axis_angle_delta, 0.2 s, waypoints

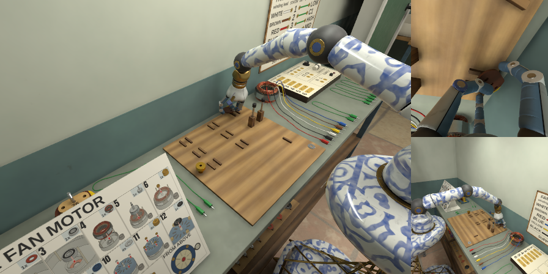R 677 -223 22, 12 -7 -99, 93 -35 14, 69, tips 0 18 123, 41 24 147, -53 31 151. Base. Camera 271 573 632, 44 -62 -65, -81 -58 0

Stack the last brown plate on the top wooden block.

position: 0.0 0.0 -0.1; rotation: -0.49 -0.26 -0.83 0.4; gripper: 6.4; thumb: 0.0 0.0 0.1; index: -0.1 -0.1 0.0; middle: 0.4 -0.2 0.1
base: 0.0 0.0 0.0
